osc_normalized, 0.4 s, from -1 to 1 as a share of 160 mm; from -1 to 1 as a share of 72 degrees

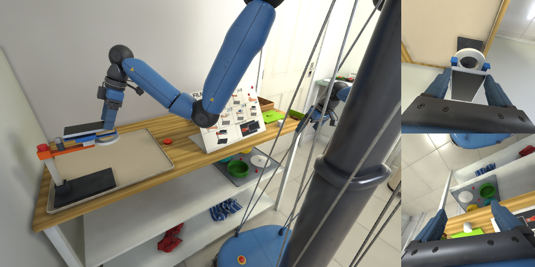R 228 -206 101, 36 1 -93, -1 100 0, 94. L 272 662 252, -9 40 -91, -97 -23 -1, 71. Base. Camera -391 513 538, 83 -24 -50, -29 -96 -1

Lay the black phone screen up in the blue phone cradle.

[0.000, 0.000, 0.000, 0.000, 0.000, 0.000, -1.00, 0.001, -0.016, -0.067, 0.000, 0.003, 0.000, -0.30, 0.000, 0.000, 0.000]
